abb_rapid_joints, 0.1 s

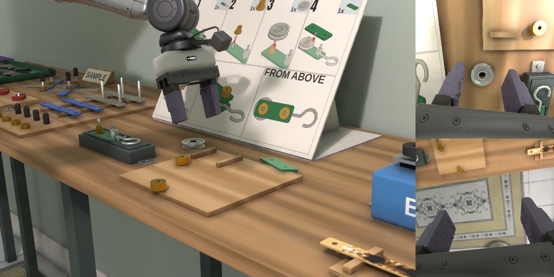R joints 41 16 -61 99 -123 84 -28, 446 36 307, -5 40 -92, 100 5 -3, 94. L joints -32 -9 24 107 21 -58 138, 195 321 63, 35 -6 -93, -16 -99 1, 54. Torso joints 636. Camera 940 -272 291, -74 61 -28, 65 76 -4
T_ROB_R: MoveAbsJ [41.4,16.3,-61.2,98.6,-122.9,83.7,-27.6], vmax, fine, tool0;
T_ROB_R: g_MoveTo 94.0;
T_ROB_L: MoveAbsJ [-32.5,-8.7,24.4,107.0,21.0,-57.8,138.0], vmax, fine, tool0;
T_ROB_L: g_MoveTo 54.3;
Set_torso [635.5];

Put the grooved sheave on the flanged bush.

T_ROB_L: MoveAbsJ [-32.2,-8.8,24.5,106.5,20.8,-57.6,138.0], vmax, fine, tool0;
